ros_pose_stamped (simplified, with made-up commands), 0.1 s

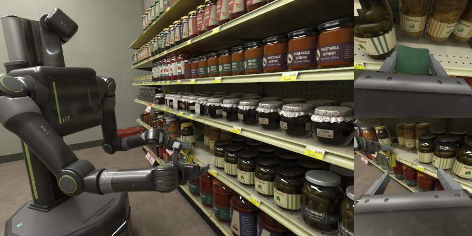R 591 73 90, 3 98 -21, 100 -3 0, 110. L 432 436 42, 64 65 -41, 71 -70 0, 69. Camera 869 -651 411, -40 90 -17, 92 39 -8
right_pose: {position: {x: 0.5914, y: 0.0727, z: 0.0904}, orientation: {x: -0.557, y: -0.541, z: -0.453, w: 0.438}}
right_gripper: {position: 0.1099}
left_pose: {position: {x: 0.4323, y: 0.4357, z: 0.0424}, orientation: {x: -0.776, y: -0.325, z: -0.499, w: 0.209}}
left_gripper: {position: 0.0687}

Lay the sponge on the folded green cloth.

right_pose: {position: {x: 0.5914, y: 0.0727, z: 0.0904}, orientation: {x: -0.557, y: -0.540, z: -0.453, w: 0.438}}
left_pose: {position: {x: 0.3985, y: 0.4291, z: 0.0493}, orientation: {x: -0.775, y: -0.322, z: -0.501, w: 0.210}}
left_gripper: {position: 0.0680}
